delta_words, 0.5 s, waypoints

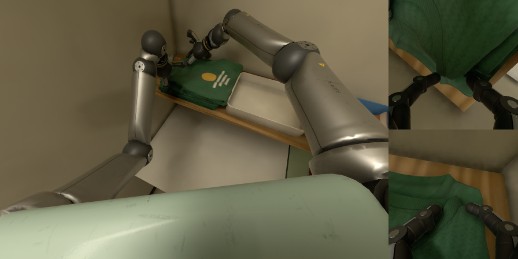R -39 433 708, -64 67 36, 29 -22 93, 32, tips 0 -25 145, 23 102 129, 0 24 147, -23 102 129. L -128 431 550, -1 88 47, -3 47 -88, 34, tips 0 27 145, 23 -103 129, 0 -25 147, -23 -103 129. Base. Head -6 59. Camera 1653, 0 86 51, 100 0 0

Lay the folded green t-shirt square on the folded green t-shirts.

R left 5 down 4 away 3 close 1t500500501i500500500m500500500r500500501 L down 3 away 2 close 1t500500499i500500500m500500500r500500500 B500500500
